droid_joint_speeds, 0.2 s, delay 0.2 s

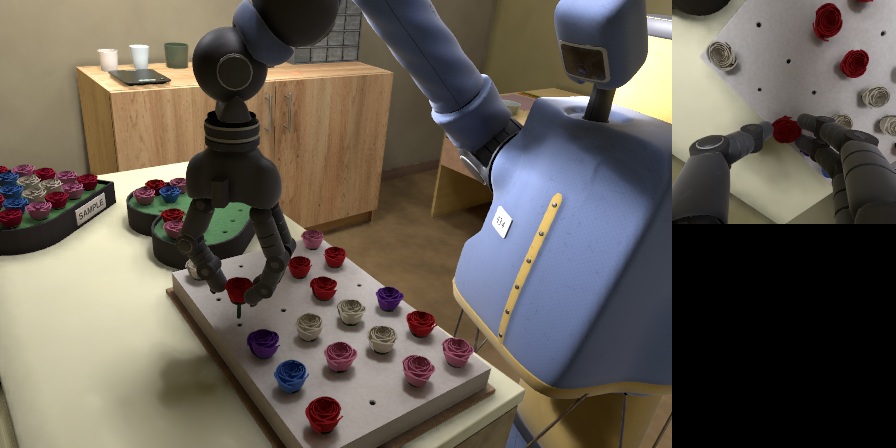R joints 137 3 -114 94 -65 46 28, 684 157 885, -2 2 -100, -89 45 2, 28, tips 0 -25 176, 15 26 178, -15 25 178. Torso joints 305. Base. Camera 750 730 1256, -28 -85 -44, -96 28 8

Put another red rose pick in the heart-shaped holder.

[0.16, 0.19, -0.23, 0.04, -0.04, 0.11, -0.46, 0.91, 0.000, 0.000, 0.000, 0.000, 0.000, 0.000, 0.000, 0.000, 0.000, -0.006, 0.000, 0.000, 0.00]
